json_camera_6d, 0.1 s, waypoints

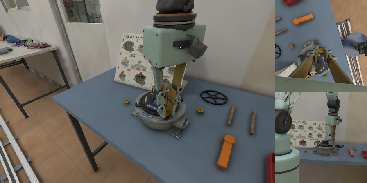R 93 54 427, 5 84 54, -92 25 -30, 22. Base. Camera 406, -6 -84 -54
{"arm": {"position": [0.093, 0.054, 0.427], "rotation": [0.389, 0.482, -0.785, -0.920, 0.254, -0.300], "gripper": 0.022}, "base": [0.000, 0.000, 0.000]}

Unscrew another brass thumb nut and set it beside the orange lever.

{"arm": {"position": [0.092, 0.053, 0.427], "rotation": [0.780, 0.301, -0.549, -0.624, 0.452, -0.638], "gripper": 0.012}, "base": [0.000, 0.001, 0.000]}
